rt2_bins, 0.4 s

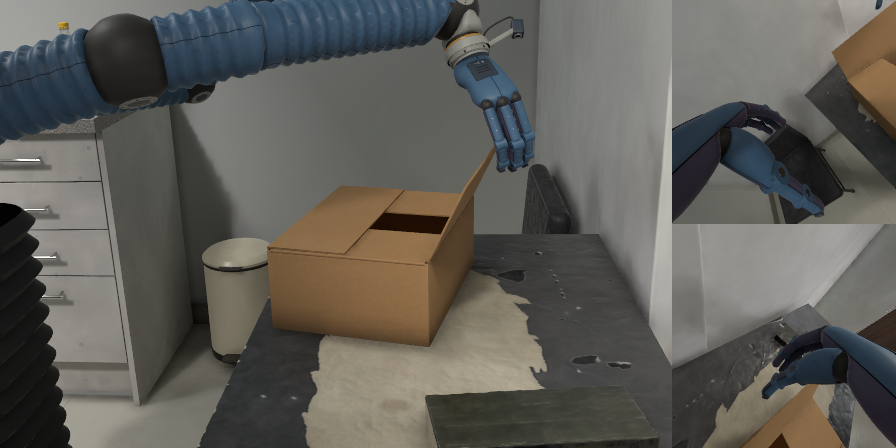R 1043 -14 255, 21 9 -97, 29 -96 -2, 30, tips 15 19 145, 23 64 142, 6 64 142, -11 65 138. L 768 438 372, 0 0 -100, -100 0 0, 116, tips 15 27 139, 23 -111 142, 6 -111 142, -10 -112 137. Camera 938 -1193 556, -13 94 -32, 99 12 -4

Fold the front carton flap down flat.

0 94 136 108 128 128 129 189 128 128 128 128 128 128 128 128 128 128 128 128 127 128 128 128 128 128 0 128 128 128 128 128 128 128 128 128 128 128 128
